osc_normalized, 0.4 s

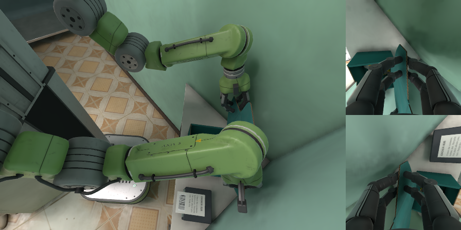R 568 -173 207, 39 -2 -92, -92 7 -39, 0, tips 18 -9 146, 18 7 147, -18 7 146, -18 -8 147. L 587 88 208, 34 -16 -93, 94 0 34, 0, tips 19 6 147, 18 -9 146, -18 -9 146, -18 7 146. Base. Camera 352 -270 701, 1 52 -85, 100 5 4

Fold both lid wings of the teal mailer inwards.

[-0.104, 0.031, 0.000, 0.016, 0.069, -0.507, 1.00, 0.000, 0.000, 0.000, 0.000, 0.000, 0.000, 0.000, 0.000, 0.000, 0.000, 0.000, 0.000, -0.108, -0.019, 0.004, -0.012, 0.063, 0.496, 1.00, 0.000, 0.000, 0.000, 0.000, 0.000, 0.000, 0.000, 0.000, 0.000, 0.000, 0.000, 0.000, 0.000, 0.000, 0.000]
